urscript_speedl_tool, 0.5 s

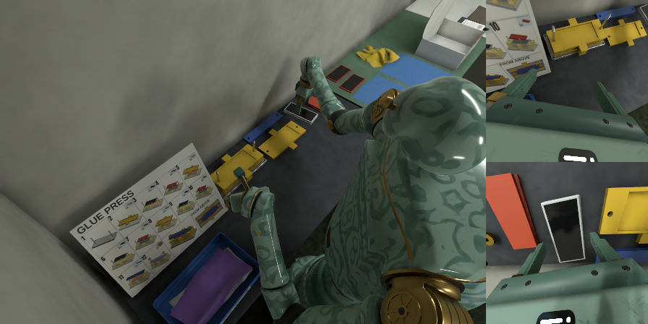R 272 936 1030, -1 100 0, -54 -1 -84, 85. L 4 810 481, -15 78 60, 97 -1 26, 110. Base. Camera 992, 0 80 60, 100 0 0

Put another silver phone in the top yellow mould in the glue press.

speedl(in_tool([0.000, 0.000, 0.004, 0.01, -0.01, 0.03]), a=5) # right
rq_move(59) # right
speedl(in_tool([0.000, 0.000, 0.000, 0.00, 0.00, 0.00]), a=5) # left
rq_move(0) # left
set_base([0.000, 0.000, 0.000])
